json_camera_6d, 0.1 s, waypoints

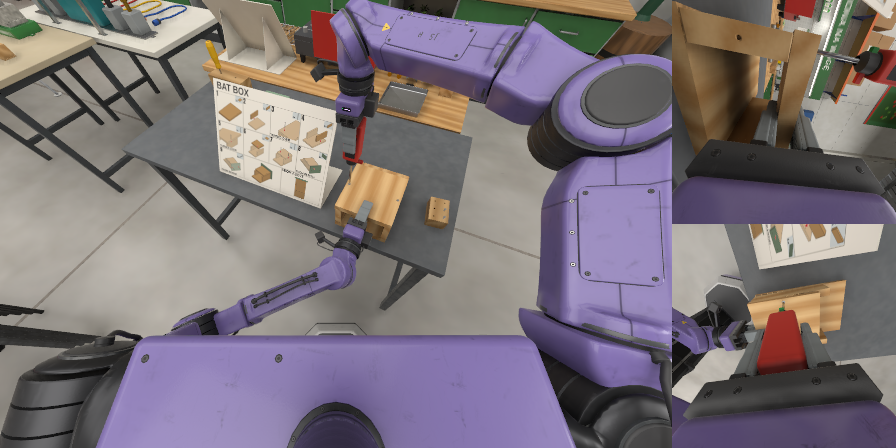R 42 -202 542, 4 51 86, 38 -80 46, 46. L 88 -45 648, 41 -79 46, 0 -50 -87, 22. Base. Head 0 60. Camera 636, 0 -50 -87
{"right": {"position": [0.042, -0.202, 0.542], "rotation": [-0.925, -0.308, 0.222, 0.378, -0.801, 0.464], "gripper": 0.046}, "left": {"position": [0.088, -0.045, 0.648], "rotation": [-0.913, -0.354, 0.201, 0.002, -0.498, -0.867], "gripper": 0.022}, "base": [0.000, 0.000, 0.000], "head": [-0.001, 1.052]}

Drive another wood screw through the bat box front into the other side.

{"right": {"position": [0.042, -0.197, 0.557], "rotation": [-0.919, -0.319, 0.230, 0.392, -0.794, 0.464], "gripper": 0.036}, "left": {"position": [0.089, -0.046, 0.650], "rotation": [-0.916, -0.346, 0.202, -0.005, -0.492, -0.870], "gripper": 0.000}, "base": [0.000, 0.000, 0.000], "head": [-0.001, 1.039]}
